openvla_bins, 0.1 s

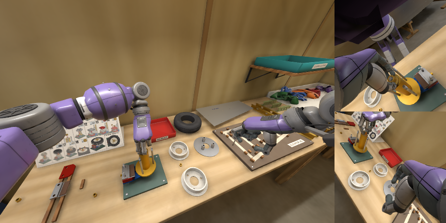R 270 118 379, 0 84 54, -69 -39 60, 20, tips 17 23 106, 17 71 107, 6 43 74, -10 40 66. L -100 148 450, 1 84 54, -22 -52 82, 15, tips 14 -31 124, 24 -62 126, 6 -61 125, -10 -42 56. Base. Head 1 33. Camera 1372, 0 -84 -54

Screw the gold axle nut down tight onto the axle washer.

128 128 128 128 128 128 53 128 128 128 128 128 128 128 128 128 128 128 128 128 128 128 129 96 108 50 128 129 128 128 126 128 128 127 128 128 128 128 128 128 128 128 128
